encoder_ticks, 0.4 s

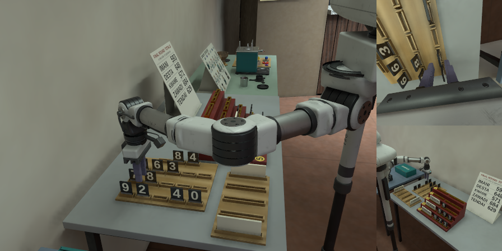R joints -36 91 94 86 88 87 143, 808 -66 99, -1 0 -100, 22 97 0, 26. Torso joints 637. Base. Camera 627 780 664, 3 -90 -43, -100 -1 -4
1635,3088,3114,3027,3048,3036,3678,26,637,0,0,2048

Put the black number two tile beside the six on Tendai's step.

1635,3078,3126,3031,3065,3019,3675,26,637,0,0,2048
